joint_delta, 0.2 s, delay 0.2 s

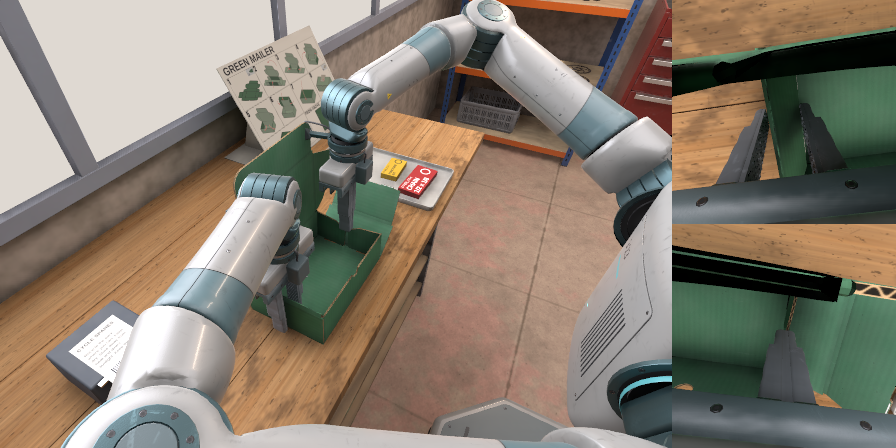R joints 114 24 -107 102 -70 80 -108, 572 -78 72, 0 0 -100, 1 -100 0, 0. L joints 105 34 -101 107 101 -83 71, 572 141 25, 0 -1 -100, 0 -100 1, 37. Torso joints 558. Base. Camera 294 458 606, 37 -65 -66, -87 -49 0

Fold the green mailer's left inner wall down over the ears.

R493501495500494496500501 L503499499498502494498463 B500500501
